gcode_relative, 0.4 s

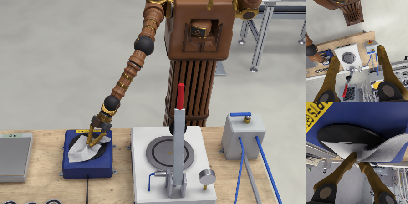R 642 -566 1014, 47 -47 -75, 70 71 -1, 3. L 364 11 1553, 0 0 -100, 0 100 0, 100. Camera 2032 -473 2467, -75 10 -65, 8 100 5

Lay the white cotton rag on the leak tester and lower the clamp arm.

T1 G91 G1 X-0.9 Y0.4 Z43.2 A-0.2 B-0.4 C0.3 S0.0
